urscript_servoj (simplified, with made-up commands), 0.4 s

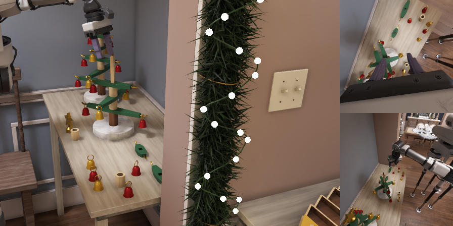R joints -69 109 72 111 58 84 29, 675 4 378, 8 -29 -95, -97 -24 -1, 56. Torso joints 671. Base. Camera -274 -1118 800, 70 59 -41, 66 -75 4
servoj([-1.2037, 1.8947, 1.2495, 1.9304, 1.0090, 1.4712, 0.5058])
rq_move(125)
set_torso([0.671])
set_base([0.000, 0.000, 0.0000])

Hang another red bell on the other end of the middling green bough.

servoj([-1.0538, 1.8860, 1.3997, 2.1233, 1.1376, 1.2727, 0.2684])
set_base([0.000, 0.000, 0.0001])
